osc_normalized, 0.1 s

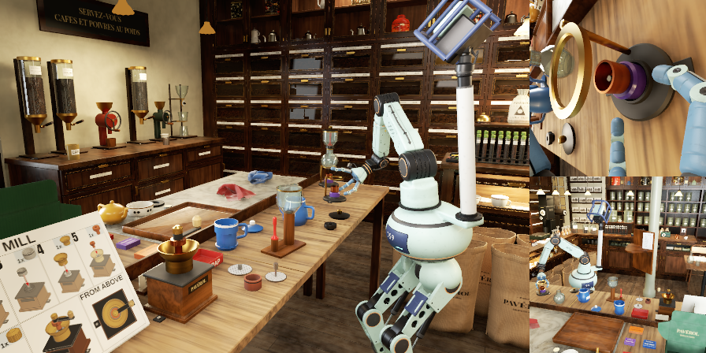R 51 -487 67, 82 -13 -56, -55 8 -83, 125, tips 0 -111 128, 44 25 147, -44 25 147. Base. Camera 991 1306 536, -27 -94 -20, -96 28 0

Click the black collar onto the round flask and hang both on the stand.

[-0.078, 0.012, 0.062, 0.000, 0.000, 0.000, -0.77, 0.000, 0.000, 0.000, 0.000, 0.000, 0.000, 0.000, 0.000, 0.000, 0.000, 0.000, 0.000]
